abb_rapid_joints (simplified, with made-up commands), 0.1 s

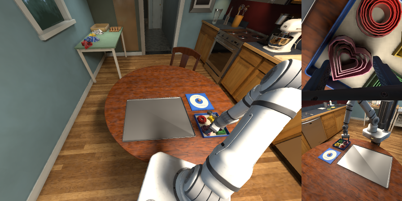R joints 22 38 125 32 15 64, 477 -135 789, 13 10 -99, 89 -45 7, 73. Torso joints 488. Base. Camera -3 176 1517, 62 22 -75, 33 -94 0
MoveAbsJ [21.9,37.7,125.2,32.4,14.7,63.6], v10, fine, tool0;
g_MoveTo 72.7;
Set_torso [488.1];
Set_base [0.0,0.0,0.0];

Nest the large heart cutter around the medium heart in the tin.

MoveAbsJ [22.1,37.5,125.5,34.5,14.4,61.3], v100, fine, tool0;
g_MoveTo 68.7;
Set_base [0.2,0.0,0.0];
